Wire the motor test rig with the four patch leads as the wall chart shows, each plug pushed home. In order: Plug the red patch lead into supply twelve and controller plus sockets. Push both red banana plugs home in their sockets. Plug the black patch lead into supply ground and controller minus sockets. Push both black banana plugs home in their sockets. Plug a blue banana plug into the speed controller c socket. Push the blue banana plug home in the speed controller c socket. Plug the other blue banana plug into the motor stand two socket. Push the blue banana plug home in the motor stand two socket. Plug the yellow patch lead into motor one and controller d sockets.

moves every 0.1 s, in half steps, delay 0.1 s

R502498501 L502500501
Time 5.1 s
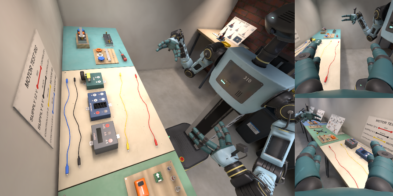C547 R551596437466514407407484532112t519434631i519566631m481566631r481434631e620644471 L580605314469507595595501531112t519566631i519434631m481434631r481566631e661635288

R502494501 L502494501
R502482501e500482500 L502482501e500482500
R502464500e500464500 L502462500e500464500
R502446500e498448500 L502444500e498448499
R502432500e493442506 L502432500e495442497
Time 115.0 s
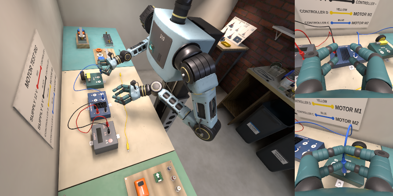C547 R444646433423523440437493577000t519495609i519507609m481509606r481491607e541603509 L483636372406533492488491599025t518521631i519480631m481479631r481521631e590617324

R481514513457516527500
R489514507472510520500
R495508503
hold
hold
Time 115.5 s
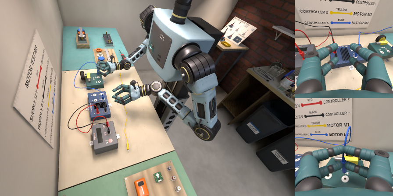C547 R440647435416494446446504584000t519495610i519506609m481509606r481491607e534608507 L483636372406533492488491599025t518521631i519480631m481479631r481521631e590617324

Rt500516483
hold
hold
R500508498
R500516498501500498500
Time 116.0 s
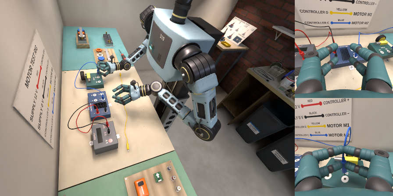C547 R440647435416494446446504584000t519495610i519506609m481509606r481491607e534608507 L483636372406533492488491599025t518521631i519480631m481479631r481521631e590617324

R500520500i500478476
R500518500
R500516500
R500514500
R500512500
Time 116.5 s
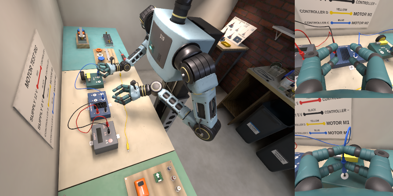C547 R440651435416495446446504584000t519495610i519506608m481509606r481491607e533610506 L483636372406533492488491599025t518521631i519480631m481479631r481521631e590617324

R500512500
hold
R500508498
hold
Rt500515484i500479478m500482483r500519481
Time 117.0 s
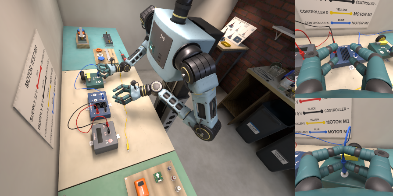C547 R440652435416495446446504584000t519495610i519506608m481509606r481491607e532610506 L484636372406533492488491599025t518521631i519480631m481479631r481521631e590617324

Rt500515485i500480479m500483484r500518483
Rt500513488i500481483m500485487r500516486
Rt500512489i500483485m500487489r500514488
R500506500t500510491i500486488m500489492r500512491
R500512500t500509493i500488492m500492495r500509494
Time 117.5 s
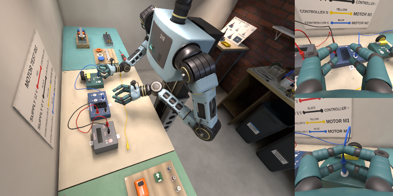C547 R440652435416495446446504584000t519495610i519506608m481509607r481491607e532610506 L483636372406533492488491599025t518521631i519480631m481479631r481521631e590617324

R500516500t500507495i500491494m500495497r500507496
R500518498t500505496i500494496m500498499r500504498
R500520498t500504497i500495497m500499500r500502499
R498518499i500495497m500498499r500502499
Rt500504497i500494496m500497498r500503498
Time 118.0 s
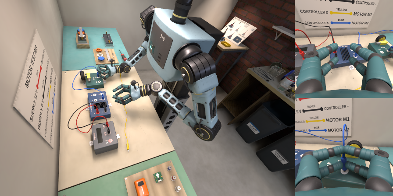C547 R440655435416495446446504584000t519495609i519507609m481510608r481491608e531611505 L483636373406533492488491599025t518521631i519480631m481479631r481521631e590617324

Rt500503498i500495497m500498499r500502499
hold
hold
hold
Ri500496498m500499500r500501500
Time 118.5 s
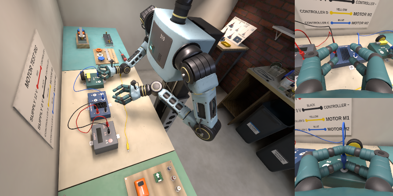C547 R440656435416495446446504584000t519495610i519507609m481510607r481491607e531611505 L484636373406533492488491599025t518521631i519480631m481479631r481521631e590617324

Rt500502498
Rt500497499i500501499m500502501r500498501
R500500498t500491499i500507499m500505501r500494501
R500498498t500489500i500510500m500507502r500493502
R498490499502500500500m500506501r500494501
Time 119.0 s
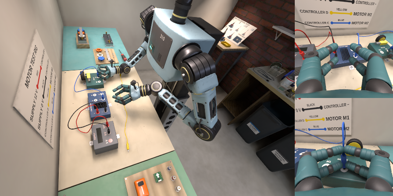C547 R440656435416495446446504584004t519490609i519510609m481512608r481488608e531611505 L483636372406533492488491599025t518521631i519480631m481479631r481521631e590617324

R497478497508500498500t500496500i500505500
R495472495512500497500m500501500
hold
hold
hold
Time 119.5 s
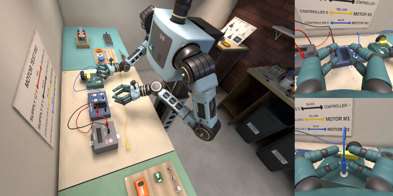C547 R439653435416499446446501584016t519484609i519516609m481517609r481483609e533610505 L483636372406533492488491599025t518521631i519480631m481479631r481521631e590617324

R500498500
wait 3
Rt500502500i500498500m500498500r500502500
R500500498502500500500t500505500i500495500m500495500r500505500
hold
Rt500505500i500495500m500495500r500505500
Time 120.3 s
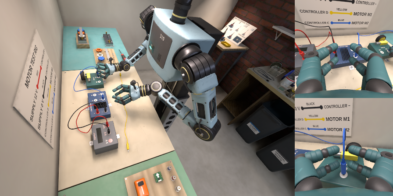C547 R439652435416500446446500584011t519487609i519514609m481514609r481486609e533610505 L483636372406533492488491599025t518521631i519480631m481479631r481521631e590617324

Rt500505500i500495500m500495500r500503500
Rt500505500i500495500m500501500r500499500
Rt500505500i500495500m500501499r500499499
Rt500504500i500495500m500501499
Rt500504497i500493495m500490495r500510495
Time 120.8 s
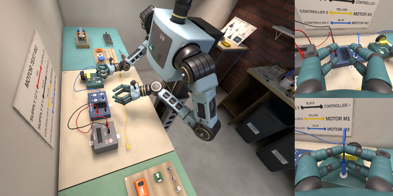C547 R439652435416500446446500584000t519493609i519508609m481513610r481486610e533610505 L483636372406533492488491599025t518521631i519480631m481479631r481521631e590617324

Rt500510490i500485485m500481486r500519486
Rt500515484i500478475m500476476r500524476
Rm500477476r500524476
R500502500m500478477
hold
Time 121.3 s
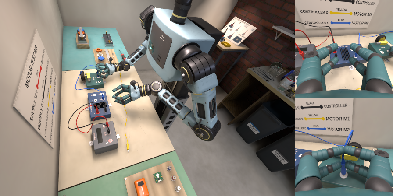C547 R439652435416500446446500584000t519495608i519506608m481509608r481488609e533610505 L483636372406533492488491599025t518521631i519480631m481479631r481521631e590617324

R500506500
R502508500
R502512500
R502516501
R500520502
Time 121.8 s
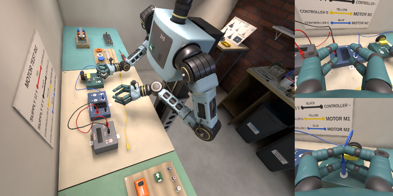C547 R439652435416500446446500584000t519495608i519506608m481509608r481488609e533610505 L484636372406533492488491599025t518521631i519480631m481479631r481521631e590617324

R500522500
R498526500
R498528500
R498524500
Rm500479479
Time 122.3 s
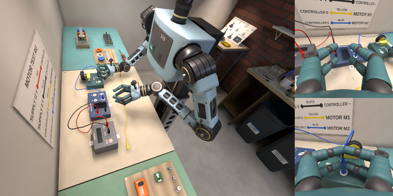C547 R439654435416499446446499584000t519495608i519506608m481508607r481488609e532611505 L484636372406533492488491599025t518521631i519480631m481479631r481521631e590617324

hold
hold
R500512500500500498500
R500502500
R500498500
R500496500
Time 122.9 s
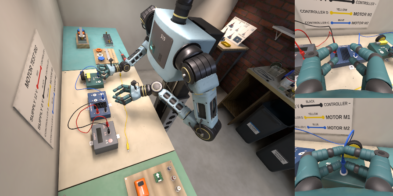C547 R439654435416500446446500584000t519495608i519506608m481508607r481489609e533610505 L484636372406533492488491599025t518521631i519480631m481479631r481521631e590617324

hold
hold
R500498498
hold
hold
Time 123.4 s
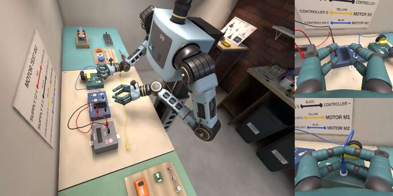C547 R439654435416500446446500584000t519495608i519506608m481508607r481489609e533610505 L483636372406533492488491599025t518521631i519480631m481479631r481521631e590617324

Rt500511489i500482481m500481482r500522479
Rt500502495i500493491m500491492r500512489
Rt500490500i500508499m500506500r500497498
Rt500485502i500514501m500512502r500492500
Rt500485503i500516503m500513502r500491500
Rt500491502i500510503r500492501
